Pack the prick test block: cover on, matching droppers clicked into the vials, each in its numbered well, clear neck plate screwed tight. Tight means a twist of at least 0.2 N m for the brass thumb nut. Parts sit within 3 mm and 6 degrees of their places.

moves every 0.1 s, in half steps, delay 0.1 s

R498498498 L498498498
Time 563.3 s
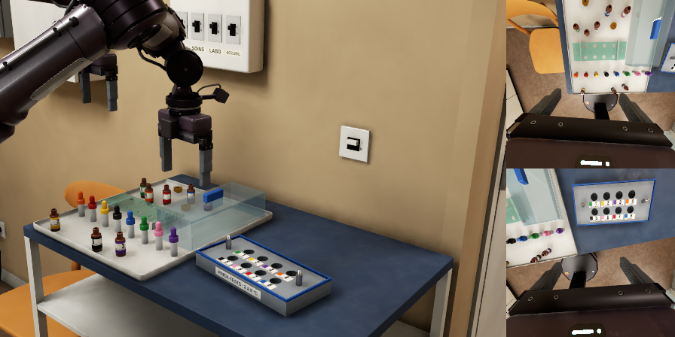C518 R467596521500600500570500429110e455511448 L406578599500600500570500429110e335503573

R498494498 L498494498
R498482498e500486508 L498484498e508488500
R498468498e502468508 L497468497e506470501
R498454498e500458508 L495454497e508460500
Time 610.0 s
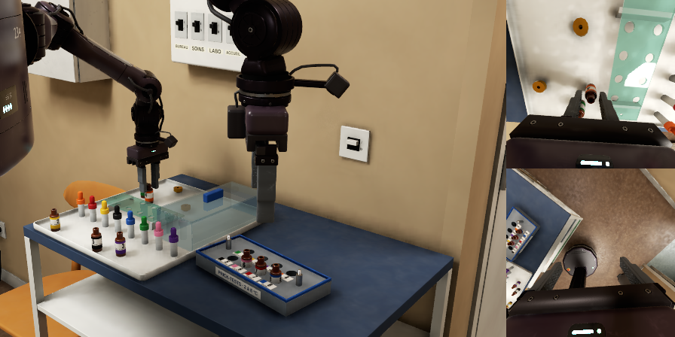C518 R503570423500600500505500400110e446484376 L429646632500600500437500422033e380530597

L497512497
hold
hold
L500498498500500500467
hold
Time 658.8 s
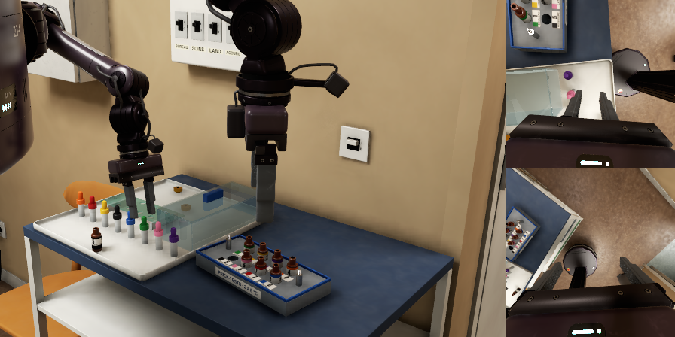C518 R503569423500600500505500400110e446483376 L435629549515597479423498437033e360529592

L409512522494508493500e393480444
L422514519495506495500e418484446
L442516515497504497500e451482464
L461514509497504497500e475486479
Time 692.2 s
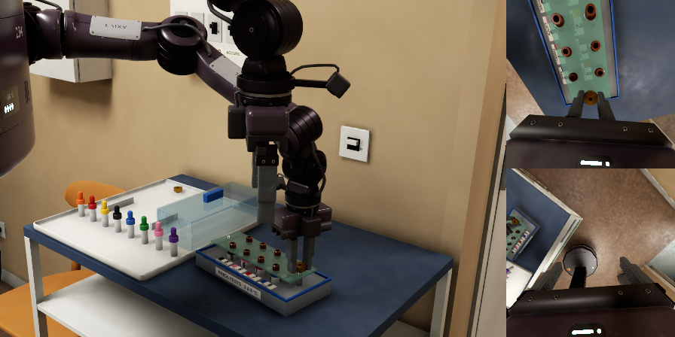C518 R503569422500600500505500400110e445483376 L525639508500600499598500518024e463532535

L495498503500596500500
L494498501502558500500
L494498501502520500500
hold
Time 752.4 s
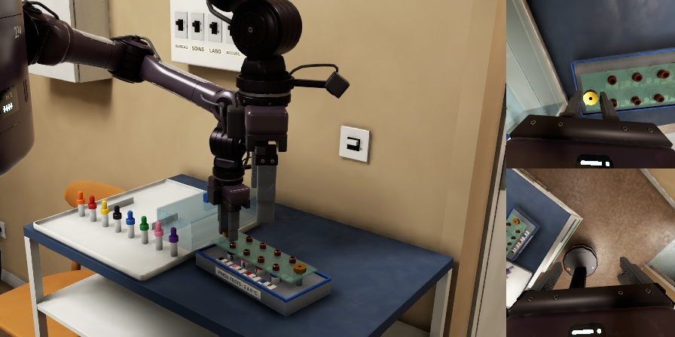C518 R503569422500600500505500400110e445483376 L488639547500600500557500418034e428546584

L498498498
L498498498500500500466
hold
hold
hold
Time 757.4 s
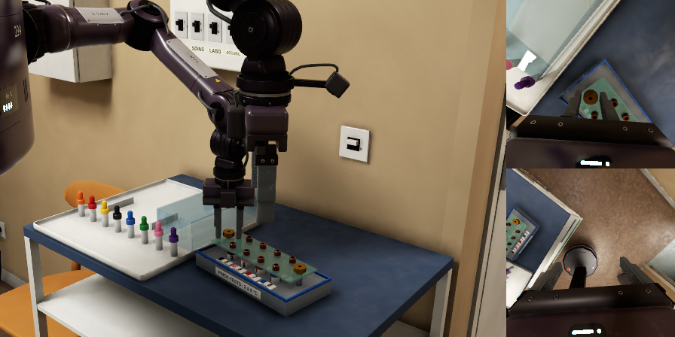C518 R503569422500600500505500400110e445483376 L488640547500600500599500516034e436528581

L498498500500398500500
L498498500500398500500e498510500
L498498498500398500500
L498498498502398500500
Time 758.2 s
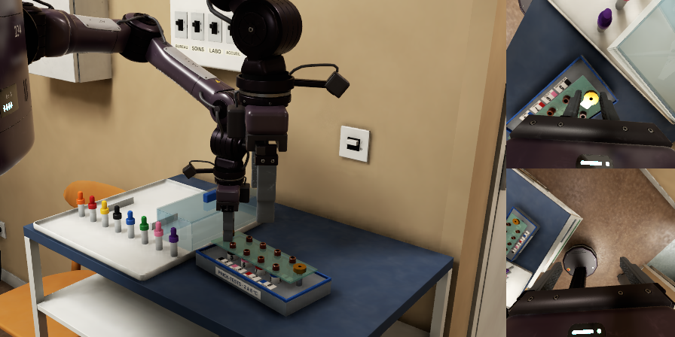C518 R503569422500600500505500400110e445483376 L488640547500600500484500599034e433536583

L498498498500398500500e502510498
L498498498502398500500
L498498498502398500500
L498498498500398500500
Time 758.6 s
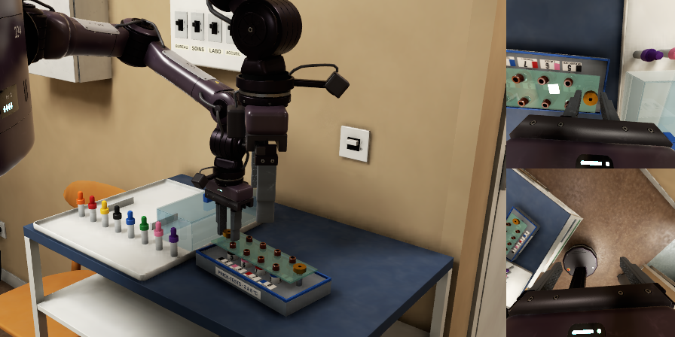C518 R503569422500600500505500400110e445483376 L488640547500600501414499550034e432538583

L498498500500398498500
L498498500500398498500e502508498
L496498499500398500500
L498498498500396500500
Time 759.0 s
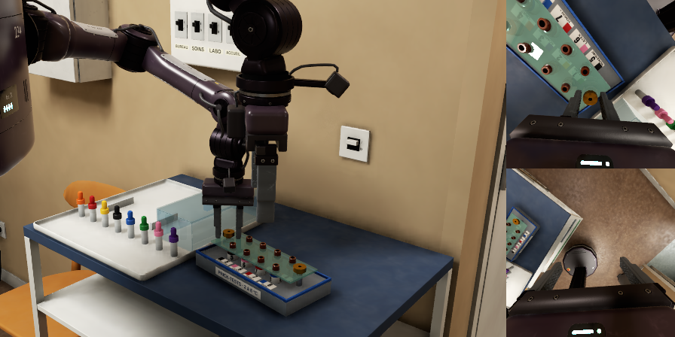C518 R503569422500600500505500400110e445483376 L488640547500600500403500475034e431540584

L498500498500396500500
L500498498500398500500
L498498498500398500500
L498498498500398500500e503508495
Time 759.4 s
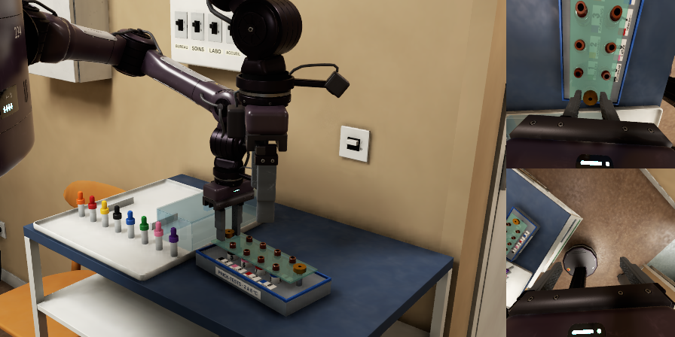C518 R503569422500600500505500400110e445483376 L488640547500600500450500413034e430544584

L498498498500398500500
L498498498500398500500
L498500498500398500500
L498498498502398498500
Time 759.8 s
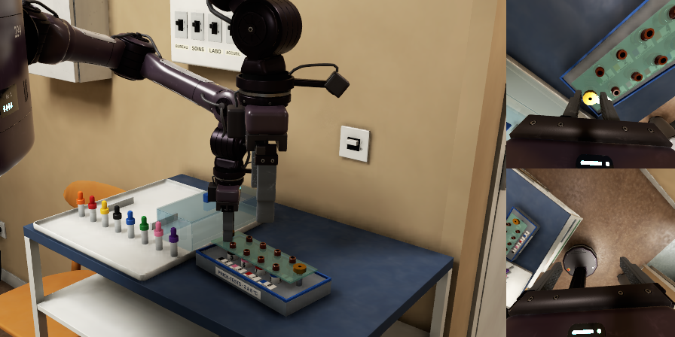C518 R503569422500600500505500400110e445483376 L488640547500600500516500401034e429546584

L498498498502420500500
L498498500500464500500
hold
L498498498500500500500
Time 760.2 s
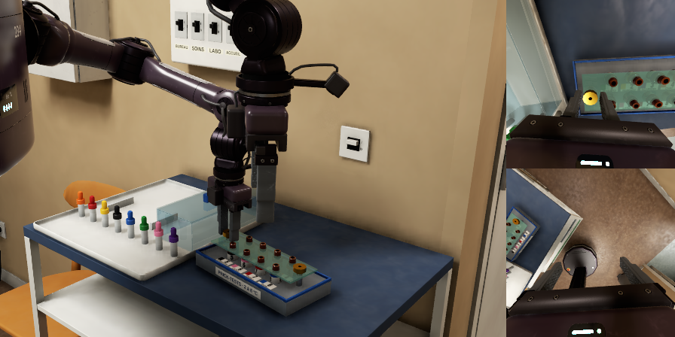C518 R503569422500600500505500400110e445483376 L488640547500600501558501419034e428548583

L498498498500500500466
L498498498
hold
hold
hold
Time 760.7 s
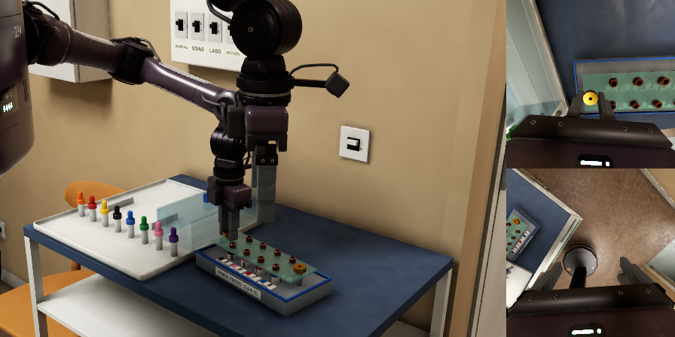C518 R503569422500600500505500400110e445483376 L488640547500600501558501419025e428548583

hold
L498498498500524500500e508492498
L498498498500566500500
L498498498500592500500
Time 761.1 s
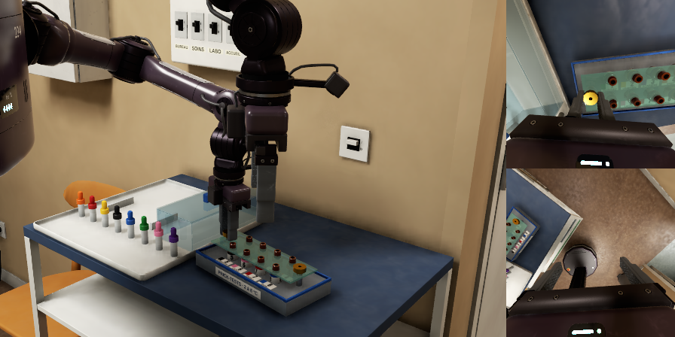C518 R503569422500600500505500400110e445483376 L488640547500600501537501407024e429546584

L498498498500600500500
L498498498500602500500
L498498498500602500500e511486495
L498498498500604500500
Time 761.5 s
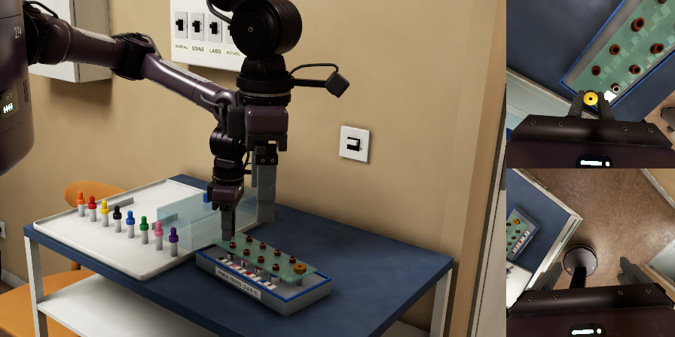C518 R503569422500600500505500400110e445483376 L488640547500600501462501408024e429544584

L498498498500604502500
L497498497500602502500
L497498497500602500500
L497498497500602500500e513486495
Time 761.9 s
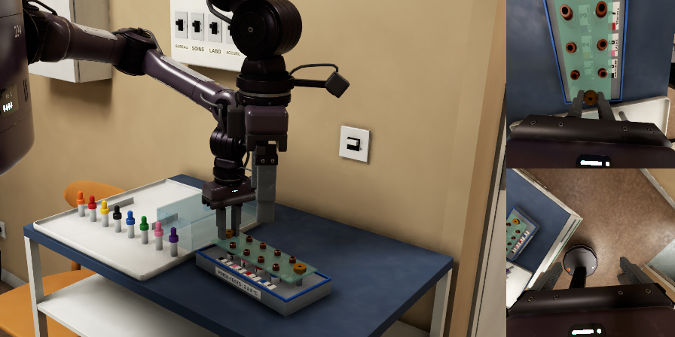C518 R503569423500600500505500400110e445483376 L488640547500600501408500462024e430542584

L497498497500602502500
L497498497500604502500
L497498497500602500500
L497498497500602502500
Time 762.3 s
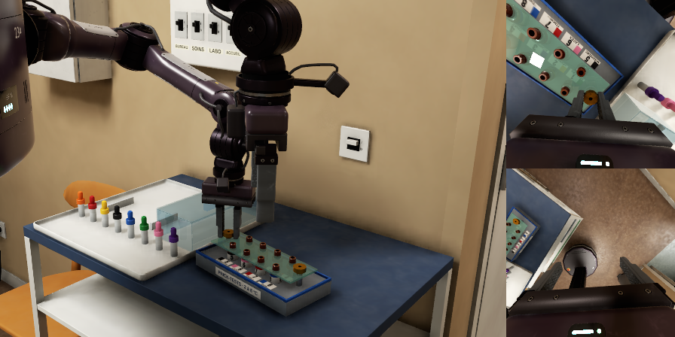C518 R503569423500600500505500400110e445483376 L488640547500600501408500538024e431539584

L497498497500602502500e513484493
L497498497500602500500
L497498497500602500500
L497498497500604502500
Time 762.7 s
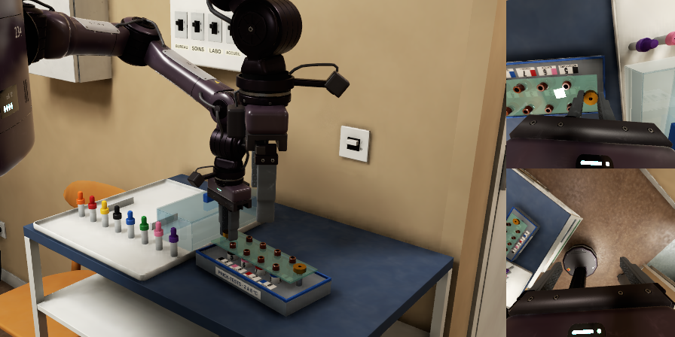C518 R503569422500600500505500400110e445483376 L488640547500600500471500596024e433536583

L497498497500604502500
L497498497500602500500e514486491
L497498497500602500500
L498498498500602500500
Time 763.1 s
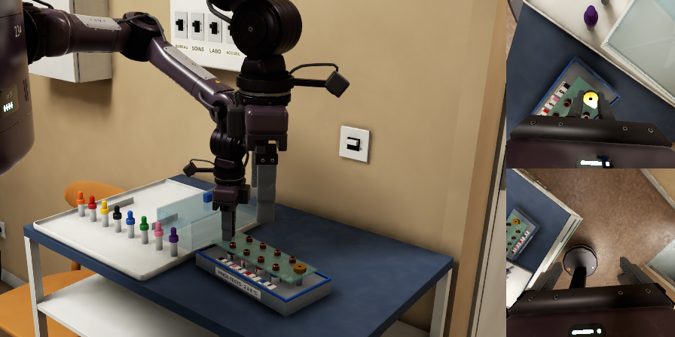C518 R503569423500600500505500400110e445483376 L488640547500600500538500592024e434533582

L498498498500604500500
L498498498500602502500e516480488
L498498498500602502500
L498498498500602502500
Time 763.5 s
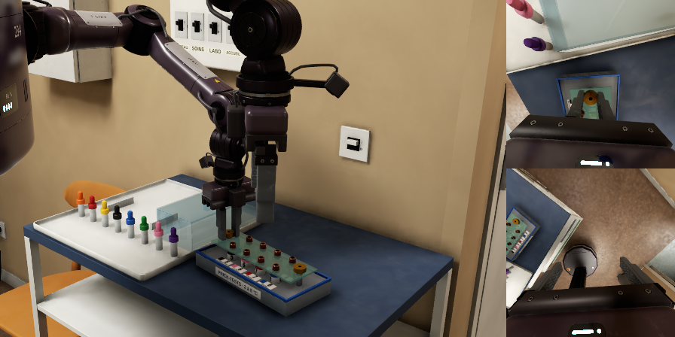C518 R503569422500600500505500400110e445483376 L488640547500600500592500538024e436529581

L498498498500602500500
L498498498500580500500
L498498498500538500500
hold
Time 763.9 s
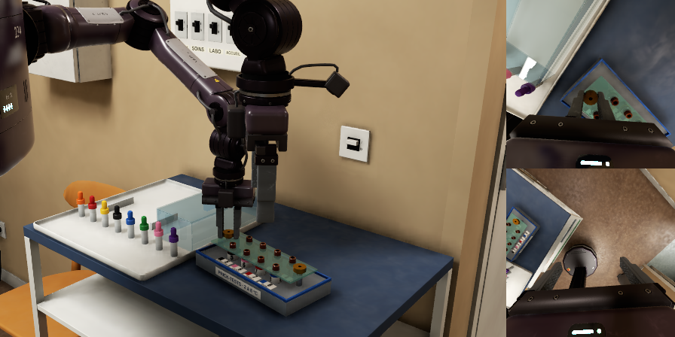C518 R503569422500600500505500400110e445483376 L488640547500600500599500484024e437526581

hold
L498498498500500500510
hold
hold
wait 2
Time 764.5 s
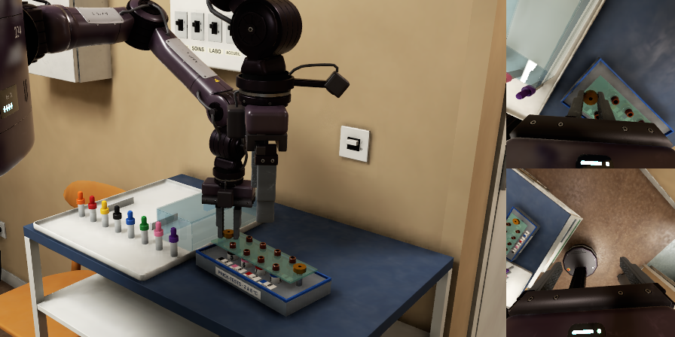C518 R503569422500600500505500400110e445483376 L488640547500600500599500483034e437526581

hold
L498498498500492500500
L498498498500456500500
L496500501500418500500
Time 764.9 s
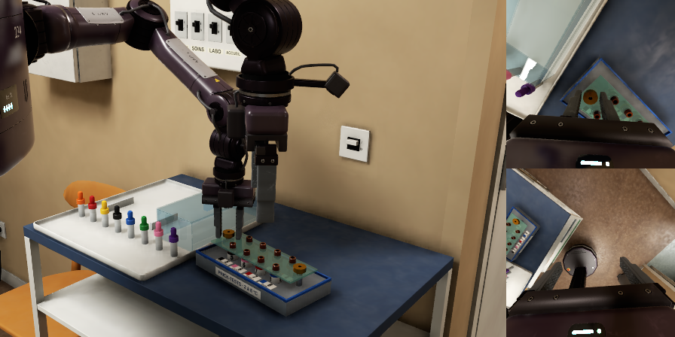C518 R503569422500600500505500400110e445483376 L488640547500600500600500498034e437527581

L498498500500402500500
L498498500500398500500e503510497
L498498498500396500500
L498498498502398500500
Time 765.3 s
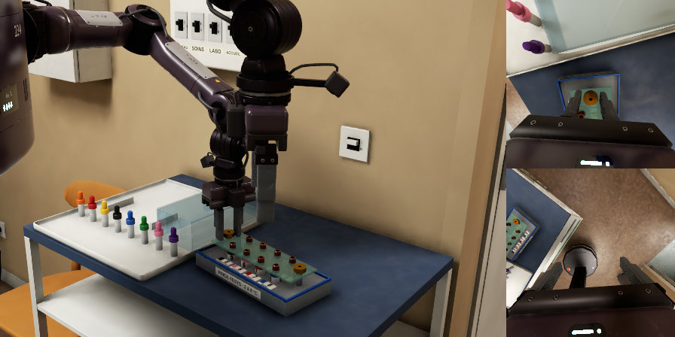C518 R503569422500600500505500400110e446483376 L488640547500600500573500568034e435530582

L498500498502398500500
L500498498500398498500
L498498498500398498500
L496498501500398500500
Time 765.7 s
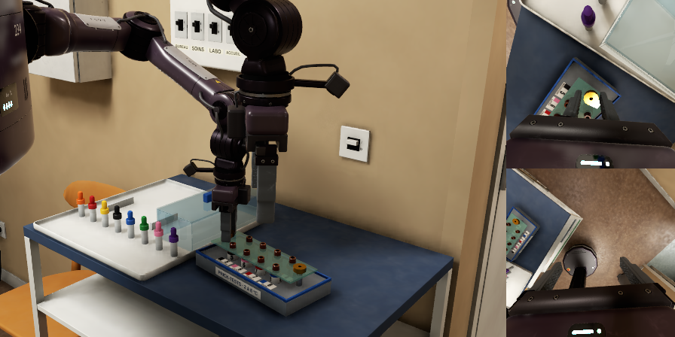C518 R503569422500600500505500400110e446483376 L488640547500600500504500600034e433534583

L496498499500398500500
L500498498502396500500e502512498
L500498498502398500500
L500498498500398500500
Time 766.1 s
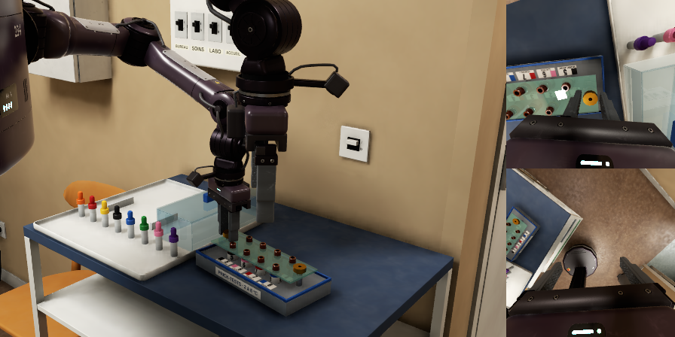C518 R503569422500600500505500400110e445483376 L488640547500600501432499573034e432537583

L496498499500398500500
L496498499500398498500e500510498
L498498498500398498500
L498498498500398500500
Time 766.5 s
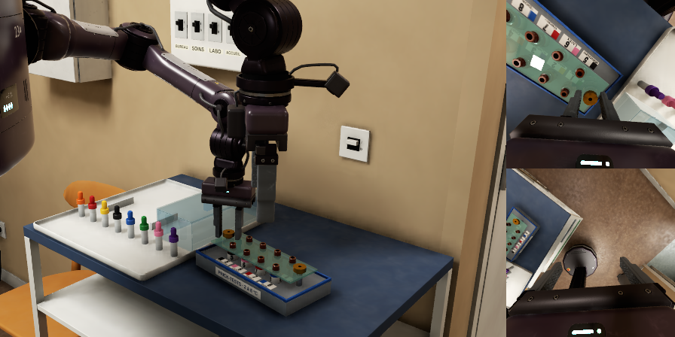C518 R503569422500600500505500400110e445483376 L488640547500600500400500504034e431540584

L498500500500398500500
L498500498500398500500
L498498498500398500500e505510495
L498498498500398500500
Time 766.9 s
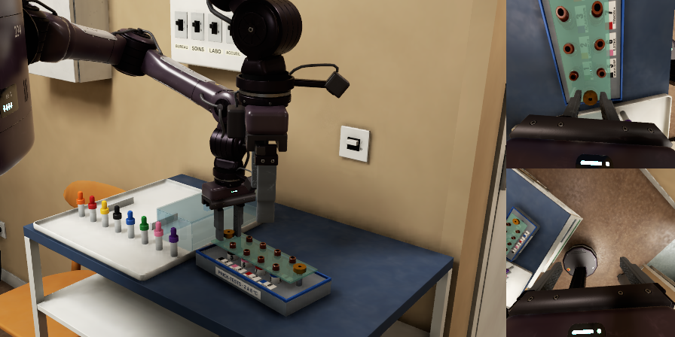C518 R503569422500600500505500400110e445483376 L488640547500600500427500432034e430543584

L498498498500398500500
L498498498500404500500
L498498498500440500500
hold
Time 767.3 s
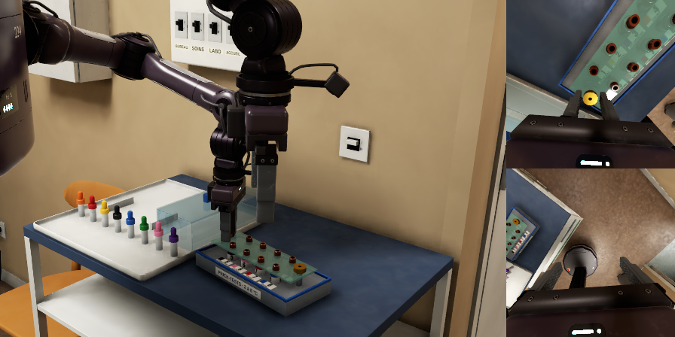C518 R503569422500600500505500400110e445483376 L488640547500600500483500402034e429545584

hold
L498498498500500500466
hold
hold
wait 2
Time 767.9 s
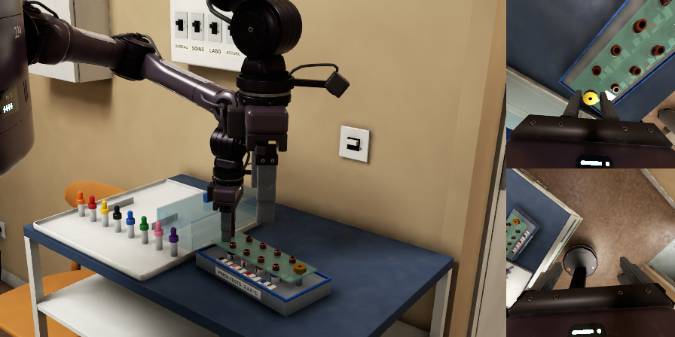C518 R503569422500600500505500400110e445483376 L488640547500600500484500401025e429545584

hold
L498498498500508500500
L498498498500544500500
L500498498500582500500e511488495
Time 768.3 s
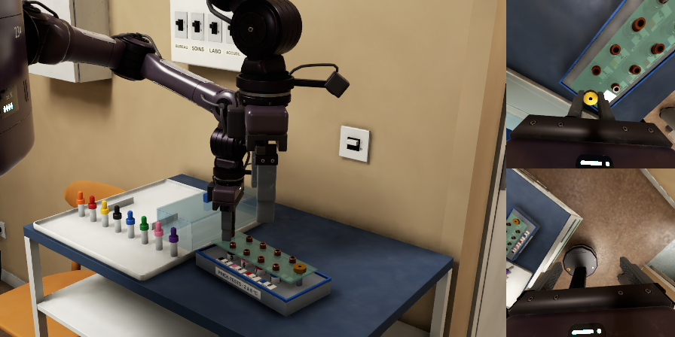C518 R503569422500600500505500400110e445483376 L488640547500600500470500405024e429545584

L500498498500598500500
L498498498500602500500
L497498497500602500500
L497498497500602500500e511486495
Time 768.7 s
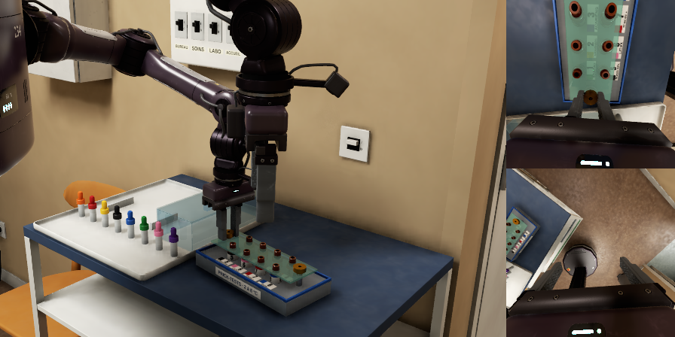C518 R503569422500600500505500400110e445483376 L488640547500600500412500452024e430542584

L497498497500604500500
L497498497500604500500
L497498497500602500500
L497498497500602500500
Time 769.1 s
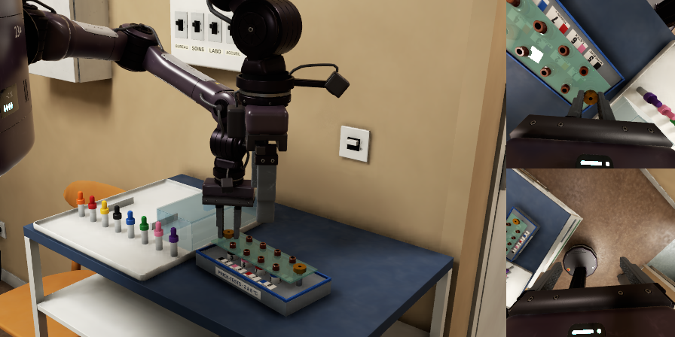C518 R503569423500600500505500400110e445483376 L488640548500600500404500529024e431539584

L497498497500602500500e515484493
L497498497500602502500
L497498497500602502500
L495498497500602500500
